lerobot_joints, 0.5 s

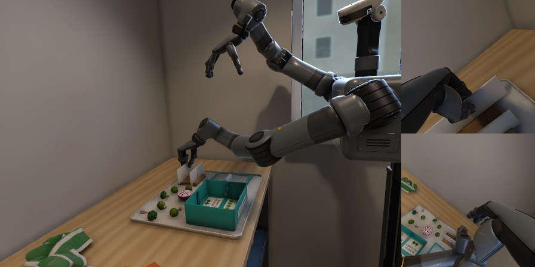R joints 115 42 -58 79 -99 102 -120, 504 51 477, 0 0 -100, 100 0 0, 96, tips 17 -13 122, 29 106 123, 6 107 125, -18 107 121. L joints 63 10 -56 61 22 -65 60, 728 -64 76, 10 -2 -100, -99 5 -10, 0, tips 17 -39 123, 24 -53 125, 6 -52 124, -13 -40 62. Torso joints 670. Base. Camera 271 928 427, 35 -92 -19, -94 -35 -6
{"right_j1.pos": 114.9, "right_j2.pos": 42.3, "right_j3.pos": -58.2, "right_j4.pos": 78.9, "right_j5.pos": -98.6, "right_j6.pos": 102.2, "right_j7.pos": -119.9, "right_grip.pos": 100, "right_thumb_x.pos": 16.8, "right_thumb_y.pos": -12.7, "right_thumb_z.pos": 121.9, "right_index_x.pos": 29.1, "right_index_y.pos": 106.0, "right_index_z.pos": 123.5, "right_middle_x.pos": 5.6, "right_middle_y.pos": 107.0, "right_middle_z.pos": 124.6, "right_ring_x.pos": -18.0, "right_ring_y.pos": 106.8, "right_ring_z.pos": 121.1, "left_j1.pos": 62.8, "left_j2.pos": 10.3, "left_j3.pos": -56.3, "left_j4.pos": 60.8, "left_j5.pos": 21.9, "left_j6.pos": -65.1, "left_j7.pos": 59.8, "left_grip.pos": 0, "left_thumb_x.pos": 17.0, "left_thumb_y.pos": -38.9, "left_thumb_z.pos": 122.7, "left_index_x.pos": 24.0, "left_index_y.pos": -53.3, "left_index_z.pos": 124.7, "left_middle_x.pos": 5.6, "left_middle_y.pos": -52.2, "left_middle_z.pos": 124.3, "left_ring_x.pos": -13.2, "left_ring_y.pos": -40.2, "left_ring_z.pos": 61.7, "t1.pos": 670.3, "forward.pos": 0.0, "left.pos": 0.0, "turn_left.pos": 0.0}

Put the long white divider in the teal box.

{"right_j1.pos": 115.0, "right_j2.pos": 42.2, "right_j3.pos": -58.2, "right_j4.pos": 78.7, "right_j5.pos": -98.6, "right_j6.pos": 102.3, "right_j7.pos": -120.0, "right_grip.pos": 100, "right_thumb_x.pos": 16.8, "right_thumb_y.pos": -12.7, "right_thumb_z.pos": 121.9, "right_index_x.pos": 29.1, "right_index_y.pos": 105.9, "right_index_z.pos": 123.5, "right_middle_x.pos": 5.6, "right_middle_y.pos": 107.0, "right_middle_z.pos": 124.6, "right_ring_x.pos": -18.0, "right_ring_y.pos": 106.8, "right_ring_z.pos": 121.1, "left_j1.pos": 56.8, "left_j2.pos": 23.6, "left_j3.pos": -50.3, "left_j4.pos": 88.0, "left_j5.pos": 23.6, "left_j6.pos": -79.6, "left_j7.pos": 58.7, "left_grip.pos": 1, "left_thumb_x.pos": 19.9, "left_thumb_y.pos": -58.2, "left_thumb_z.pos": 114.4, "left_index_x.pos": 23.1, "left_index_y.pos": -42.4, "left_index_z.pos": 120.4, "left_middle_x.pos": 5.6, "left_middle_y.pos": -42.5, "left_middle_z.pos": 119.4, "left_ring_x.pos": -13.2, "left_ring_y.pos": -41.2, "left_ring_z.pos": 57.1, "t1.pos": 669.1, "forward.pos": -0.1, "left.pos": 0.0, "turn_left.pos": 0.0}
